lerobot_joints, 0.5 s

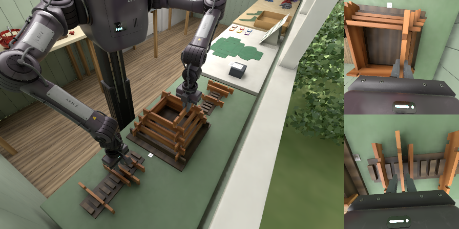R joints 76 49 -124 85 -45 -6 -67, 433 -312 75, 0 0 -100, 24 -97 0, 22. L joints 91 21 -111 90 -69 1 83, 480 70 240, 0 0 -100, 97 24 0, 9. Torso joints 930. Base. Camera 854 -427 850, -47 50 -73, 69 72 5
{"right_j1.pos": 75.8, "right_j2.pos": 48.6, "right_j3.pos": -123.6, "right_j4.pos": 84.9, "right_j5.pos": -45.0, "right_j6.pos": -5.7, "right_j7.pos": -67.2, "right_grip.pos": 20, "left_j1.pos": 91.1, "left_j2.pos": 20.7, "left_j3.pos": -110.7, "left_j4.pos": 89.8, "left_j5.pos": -69.4, "left_j6.pos": 1.0, "left_j7.pos": 83.0, "left_grip.pos": 8, "t1.pos": 930.5, "forward.pos": 0.0, "left.pos": 0.0, "turn_left.pos": 0.0}

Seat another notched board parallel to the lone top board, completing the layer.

{"right_j1.pos": 70.7, "right_j2.pos": 44.8, "right_j3.pos": -123.8, "right_j4.pos": 78.5, "right_j5.pos": -40.9, "right_j6.pos": -5.2, "right_j7.pos": -68.3, "right_grip.pos": 0, "left_j1.pos": 88.9, "left_j2.pos": 20.2, "left_j3.pos": -111.7, "left_j4.pos": 88.0, "left_j5.pos": -67.6, "left_j6.pos": -0.5, "left_j7.pos": 81.9, "left_grip.pos": 0, "t1.pos": 930.5, "forward.pos": 0.1, "left.pos": 0.0, "turn_left.pos": 0.0}
